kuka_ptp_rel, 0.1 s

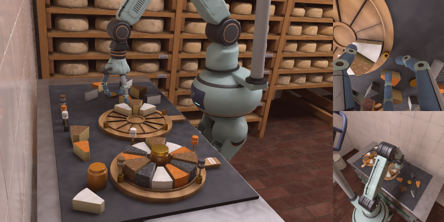R joints -8 32 108 -1 33 85, 463 72 893, 1 0 -100, 26 -97 0, 74, tips 0 -82 146, 23 13 147, -23 13 147. Torso joints 293. Base. Camera 723 1294 1359, -34 -86 -39, -94 33 8

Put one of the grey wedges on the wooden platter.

PTP_REL {A1 3.01, A2 0.60, A3 -1.67, A4 0.75, A5 1.22, A6 3.79}
GRIP(73.8)
